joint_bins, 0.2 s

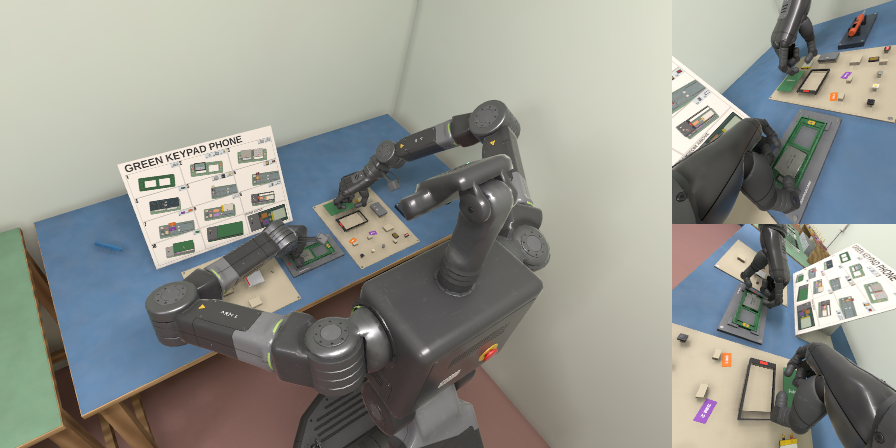R joints -66 147 32 87 -10 26 100, 517 -179 46, 0 0 -100, 35 93 0, 13, tips 17 28 106, 18 67 108, 6 44 74, -10 40 66, -22 39 60. L joints 73 38 -92 108 53 -46 47, 446 29 22, -10 -16 -98, -80 60 -1, 29, tips 16 -17 107, 16 -77 107, 6 -44 74, -10 -40 66, -21 -39 60. Torso joints 295. Base. Camera -212 437 1015, 53 -41 -74, -54 -84 9

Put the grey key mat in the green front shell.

128 128 128 128 128 128 128 32 128 128 128 128 128 128 128 128 128 128 128 128 128 128 128 141 122 116 105 203 144 29 76 128 128 128 128 128 128 128 128 128 128 128 128 128 128 128 128 128 128 128
